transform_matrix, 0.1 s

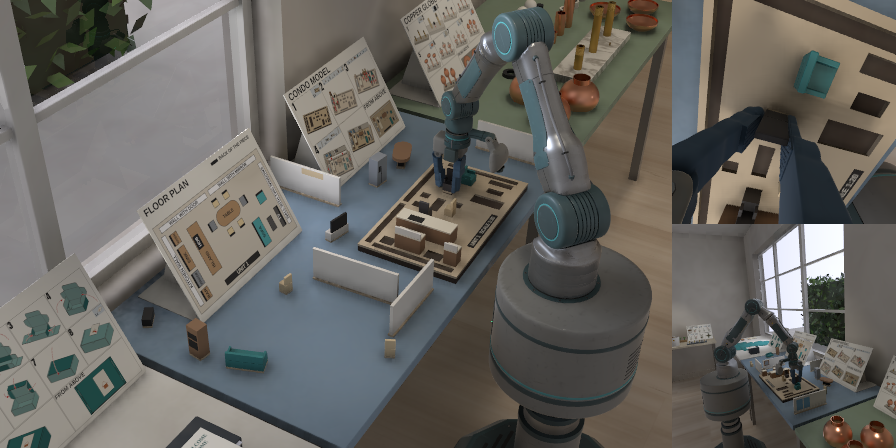R 435 -291 41, -1 2 -100, -100 -2 1, 26. Base. Camera -415 1711 1463, 42 -69 -58, -86 -52 -1
matrix: 0.018 -1.000 -0.006 0.435 -1.000 -0.018 0.017 -0.291 -0.017 0.006 -1.000 0.041; gripper: 0.026
base: 0.000 0.000 0.000

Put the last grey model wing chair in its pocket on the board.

matrix: 0.016 -1.000 0.001 0.434 -1.000 -0.016 0.006 -0.291 -0.006 -0.001 -1.000 0.037; gripper: 0.020
